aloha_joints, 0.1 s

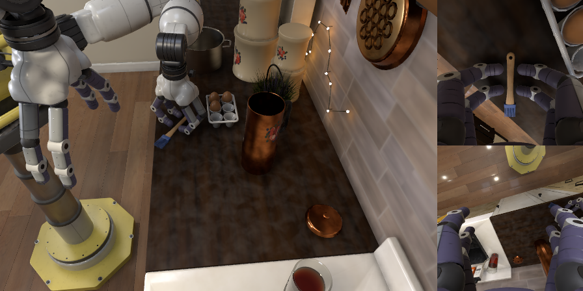R joints 125 13 -87 85 -56 103 142, 571 0 1265, 0 0 -100, -41 91 0, 202, tips 29 -117 235, 29 116 235, -29 116 235, -29 -116 235. L joints 108 67 -100 130 -80 91 65, 494 414 929, -1 0 -100, 100 5 -1, 30, tips 29 28 210, 29 -28 210, -29 -28 210, -29 28 210. Torso joints 571. Camera 1091 -228 1765, -37 56 -74, 83 55 1
[1.889, 1.172, -1.748, 2.264, -1.398, 1.587, 1.132, 0.15, 0.029, 0.028, 0.210, 0.029, -0.028, 0.210, -0.029, -0.028, 0.210, -0.029, 0.028, 0.210, 2.183, 0.228, -1.525, 1.477, -0.984, 1.791, 2.483, 1.00, 0.029, -0.117, 0.235, 0.029, 0.116, 0.235, -0.029, 0.116, 0.235, -0.029, -0.116, 0.235, 0.571]

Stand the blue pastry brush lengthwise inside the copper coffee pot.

[1.885, 1.174, -1.748, 2.267, -1.404, 1.582, 1.134, 0.15, 0.029, 0.028, 0.211, 0.029, -0.028, 0.210, -0.029, -0.028, 0.210, -0.029, 0.028, 0.210, 2.182, 0.228, -1.525, 1.477, -0.984, 1.791, 2.482, 1.00, 0.029, -0.117, 0.235, 0.029, 0.116, 0.235, -0.029, 0.116, 0.235, -0.029, -0.116, 0.235, 0.571]
